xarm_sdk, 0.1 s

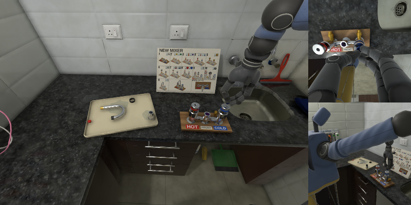R 557 -423 190, 1 1 -100, -27 -96 -1, 0, tips 0 -9 176, 15 10 179, -15 7 177. Base. Head -6 44. Camera 136 -16 619, 72 -7 -70, -10 -99 0
arm.set_servo_cartesian([556.9, -422.7, 190.1, -179.5, -0.2, -15.5])
arm.set_gripper_position(0)
arm.move_thumb(0.0, -9.2, 176.4)
arm.move_index(15.2, 9.9, 178.7)
arm.move_middle(-15.2, 6.8, 177.3)
base.move(0.0, 0.0, 0.0)
head.move(-5.9, 43.9)

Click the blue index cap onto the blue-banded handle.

arm.set_servo_cartesian([555.2, -420.6, 186.6, -179.5, -0.2, -15.5])
arm.move_thumb(0.0, -6.0, 174.9)
arm.move_index(15.2, 5.1, 176.6)
arm.move_middle(-15.2, 6.4, 177.1)
base.move(0.1, 0.0, 0.0)
head.move(-5.7, 43.9)
